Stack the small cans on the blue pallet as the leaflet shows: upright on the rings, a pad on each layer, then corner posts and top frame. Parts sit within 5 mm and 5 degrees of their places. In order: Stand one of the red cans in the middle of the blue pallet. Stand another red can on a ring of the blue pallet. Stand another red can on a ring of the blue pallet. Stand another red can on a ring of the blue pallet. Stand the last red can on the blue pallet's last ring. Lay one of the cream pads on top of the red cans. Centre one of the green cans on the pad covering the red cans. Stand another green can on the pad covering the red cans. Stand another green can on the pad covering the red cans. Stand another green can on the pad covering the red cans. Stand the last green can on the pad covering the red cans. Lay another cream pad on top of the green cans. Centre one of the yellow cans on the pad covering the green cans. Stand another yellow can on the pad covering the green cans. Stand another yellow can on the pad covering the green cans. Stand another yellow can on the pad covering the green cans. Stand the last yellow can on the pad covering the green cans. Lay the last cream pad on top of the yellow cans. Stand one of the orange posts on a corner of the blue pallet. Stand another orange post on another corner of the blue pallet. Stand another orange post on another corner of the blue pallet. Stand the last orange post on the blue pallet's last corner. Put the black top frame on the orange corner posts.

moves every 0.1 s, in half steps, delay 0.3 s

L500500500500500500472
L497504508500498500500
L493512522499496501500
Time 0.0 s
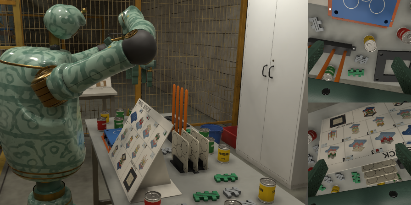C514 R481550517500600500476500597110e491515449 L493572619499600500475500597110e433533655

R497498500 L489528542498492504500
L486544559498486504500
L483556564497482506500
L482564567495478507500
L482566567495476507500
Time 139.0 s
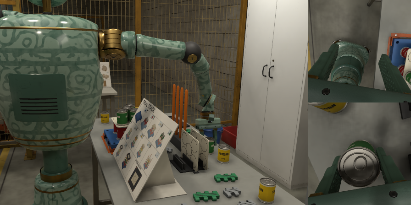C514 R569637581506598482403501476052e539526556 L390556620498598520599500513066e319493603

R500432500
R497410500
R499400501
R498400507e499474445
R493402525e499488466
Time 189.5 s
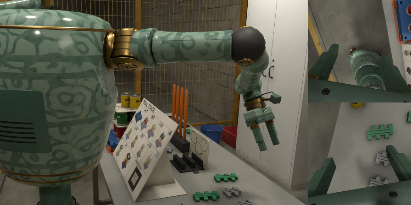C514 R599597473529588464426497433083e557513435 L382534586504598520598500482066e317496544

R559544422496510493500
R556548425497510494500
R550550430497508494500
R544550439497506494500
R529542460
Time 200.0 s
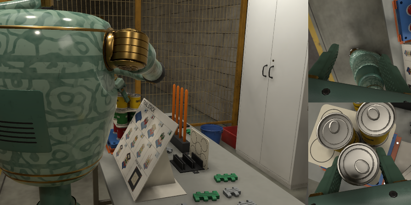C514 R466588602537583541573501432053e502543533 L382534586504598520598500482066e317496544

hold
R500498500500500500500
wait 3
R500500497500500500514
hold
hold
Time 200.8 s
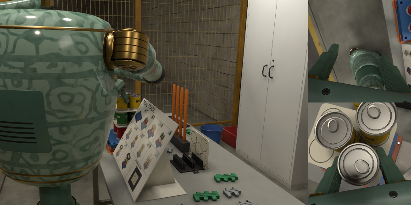C514 R466588602537583542573502432053e501544533 L382534586504598520598500482066e317496544

R500498500
hold
R499486499
R500468497
R501444499
R501426499
R501434499
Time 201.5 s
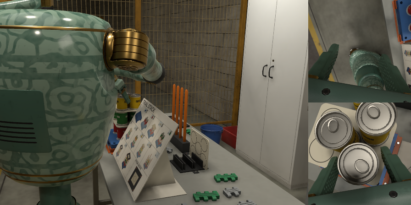C514 R465587602537583542573502432067e502543533 L382534586504598520598500482066e317496544

R500454500
R500476500
hold
hold
hold
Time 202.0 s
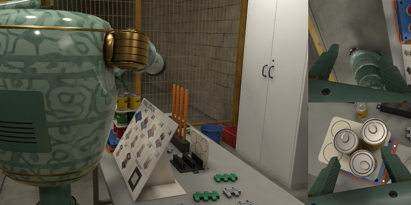C514 R466572602537583542573502432067e503535535 L382534586504598520598500482066e317496544

B501501500
B503502500
B505503499
B508505498
B511506498
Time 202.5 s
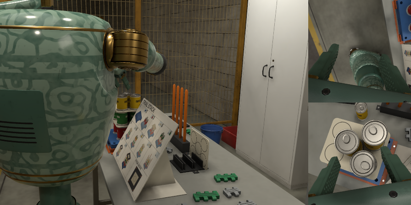C514 R466571602537583542573502432067e503535535 L382534586504598520598500482066e317496544

B513508498
B515509497
B517510497
B519512497
R500498500 B521513496
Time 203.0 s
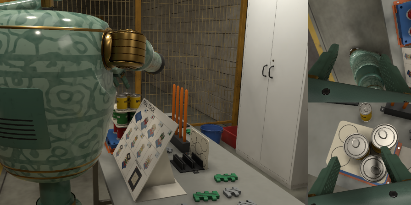C514 R464571608537583542573502431067e501535540 L381534593504598520598500482066e315496550

B522513496
B524514496
B525515496
B526516496
B527516495
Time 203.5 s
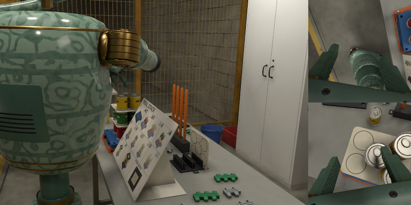C514 R462571620538583541572502430067e498535551 L378534606504598520598500480066e312496564

B527516495
B527517495
B527517495
B527516496
B526516496
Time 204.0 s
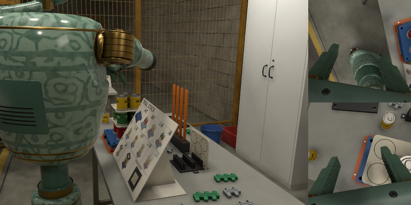C514 R459571636539583540570502429067e494535566 L375534624505598520598500479066e309496582

B525515495
B525515495
B524515496
B521513497
B520512497
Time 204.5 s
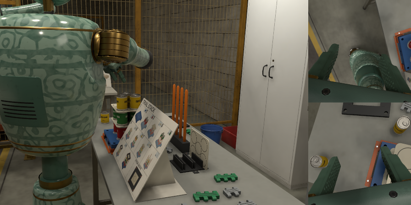C514 R457571651539583540569502428067e490535581 L373534641505598520597500477066e305496600

B519511496
B517510497
B514509498
B512508498
R499498496 B510506498
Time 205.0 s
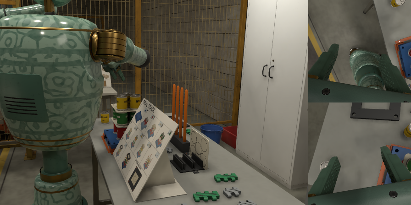C514 R455571663540583539568502427067e487535594 L371534654505598520597500475066e303496615

B508504498
B505503499
B502502500
hold
hold
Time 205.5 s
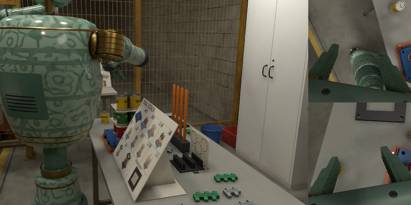C514 R454571670540583539568502426067e486535600 L370534661506598520597500475066e301496623

hold
hold
hold
hold
R501500499500500500516
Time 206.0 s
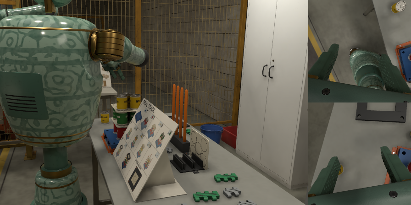C514 R454571670540583539568502426067e485535601 L370534661506598520597500475066e301496624

R516506497500496500500
R533516495499492501500
R554530491496484501500
R569540489496478501500
R576548485496472501500
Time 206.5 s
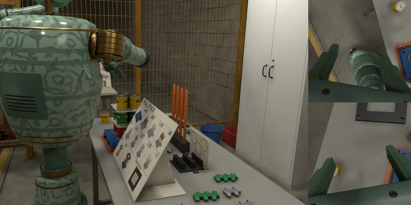C514 R456572669539583540569502428083e487535600 L369534661506598520597500475066e301496624

R576552480494468503500
R575554475494466503500
R572556470494466503500
R570556464493464504500
R566556459493464504500
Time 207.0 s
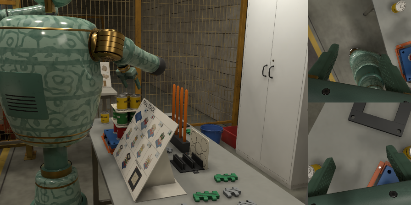C514 R475584666527585544585500447083e505543588 L370534661506598520597500475066e301496624

R562558455494464503500
R561558451494464503500
R557558446494466503500
R551556443494470503500
R543554443494472503500
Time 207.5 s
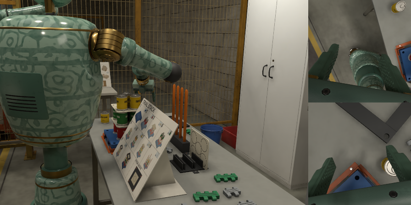C514 R494601655510588546598500479083e521548568 L370534661506598520597500475066e301496624

R535552447496476501500
R523542463497484500500
R511528479497492500500
R503514492
R500504497
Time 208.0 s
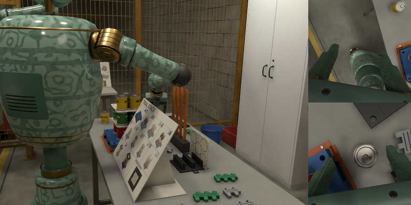C514 R507616641497590543600500505083e529548551 L370534661506598520597500475066e301496624

hold
hold
R501512507
R501526516
R501538516501500501500
R501542513
